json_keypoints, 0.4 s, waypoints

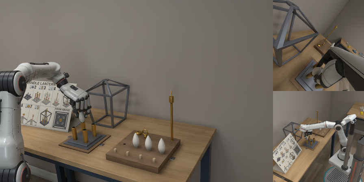R 558 219 108, 1 1 -100, 43 -90 0, 13, tips 16 43 176, 23 90 177, 10 64 89, -14 61 79, -31 59 72. Base. Camera -231 -965 680, 69 65 -31, 67 -74 -6
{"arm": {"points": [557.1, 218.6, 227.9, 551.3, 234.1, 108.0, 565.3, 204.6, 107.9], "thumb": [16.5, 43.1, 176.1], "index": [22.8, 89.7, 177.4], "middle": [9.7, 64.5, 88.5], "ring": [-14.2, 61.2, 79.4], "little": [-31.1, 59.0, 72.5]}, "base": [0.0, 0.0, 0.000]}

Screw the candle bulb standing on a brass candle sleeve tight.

{"arm": {"points": [557.4, 218.5, 227.1, 554.2, 228.1, 107.1, 560.0, 208.9, 107.1], "thumb": [29.2, 72.2, 166.9], "index": [25.7, 66.0, 169.0], "ring": [-14.4, 61.6, 79.0], "little": [-30.5, 58.9, 72.6]}, "base": [-0.3, -0.8, 0.000]}
